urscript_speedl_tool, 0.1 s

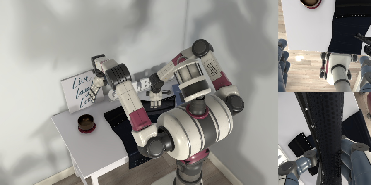R 76 1385 1431, -3 98 19, 12 19 -97, 8, tips 0 -12 142, 23 9 146, 0 14 147, -23 9 145. L -230 1217 1347, 0 100 0, 85 0 52, 126, tips 0 76 145, 23 -74 147, 0 -74 147, -23 -74 147. Camera 2370, -1 67 74, 100 2 0

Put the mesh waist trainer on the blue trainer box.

speedl(in_tool([0.150, -0.162, -0.046, 0.21, -0.02, -0.06]), a=5) # right
rq_move(255) # right
set_thumb([0.000, 0.009, -0.005]) # right
set_index([0.000, 0.000, 0.000]) # right
set_middle([0.000, -0.018, -0.007]) # right
set_ring([0.000, 0.000, 0.000]) # right
speedl(in_tool([0.000, -0.001, 0.000, 0.00, 0.00, 0.00]), a=5) # left
rq_move(0) # left
set_thumb([0.000, 0.000, 0.000]) # left
set_index([0.000, 0.000, 0.000]) # left
set_middle([0.000, 0.000, 0.000]) # left
set_ring([0.000, 0.000, 0.000]) # left
